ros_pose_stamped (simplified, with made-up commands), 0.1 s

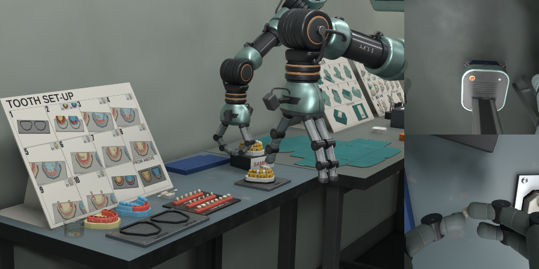R 242 -476 878, 0 -1 -100, -39 92 -1, 6, tips 0 -15 130, 12 4 130, -12 12 130. L 572 144 1020, 0 0 -100, 0 -100 0, 126, tips 0 75 145, 12 -74 147, -12 -74 147. Base. Camera 1363 995 1293, -56 -81 -19, -83 56 2
right_pose: {position: {x: 0.2424, y: -0.4759, z: 0.8781}, orientation: {x: -0.197, y: 0.980, z: -0.003, w: 0.001}}
right_gripper: {position: 0.0057}
right_thumb: {thumb_x: 0.0000, thumb_y: -0.0145, thumb_z: 0.1302}
right_index: {index_x: 0.0115, index_y: 0.0042, index_z: 0.1301}
right_middle: {middle_x: -0.0115, middle_y: 0.0124, middle_z: 0.1304}
left_pose: {position: {x: 0.5724, y: 0.1444, z: 1.0204}, orientation: {x: -1.000, y: 0.000, z: 0.001, w: 0.001}}
left_gripper: {position: 0.1261}
left_thumb: {thumb_x: 0.0000, thumb_y: 0.0751, thumb_z: 0.1454}
left_index: {index_x: 0.0115, index_y: -0.0741, index_z: 0.1465}
left_middle: {middle_x: -0.0115, middle_y: -0.0741, middle_z: 0.1465}
base: {forward: 0.0000, left: 0.0000, turn_left: 0.000}

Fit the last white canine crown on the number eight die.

right_pose: {position: {x: 0.2370, y: -0.4555, z: 0.8759}, orientation: {x: -0.360, y: 0.933, z: -0.002, w: 0.001}}
right_gripper: {position: 0.0031}
right_thumb: {thumb_x: 0.0000, thumb_y: -0.0137, thumb_z: 0.1291}
right_index: {index_x: 0.0115, index_y: 0.0022, index_z: 0.1291}
right_middle: {middle_x: -0.0115, middle_y: 0.0129, middle_z: 0.1303}
left_pose: {position: {x: 0.5723, y: 0.1442, z: 1.0204}, orientation: {x: -1.000, y: 0.000, z: 0.001, w: 0.000}}
base: {forward: 0.0001, left: 0.0000, turn_left: 0.000}
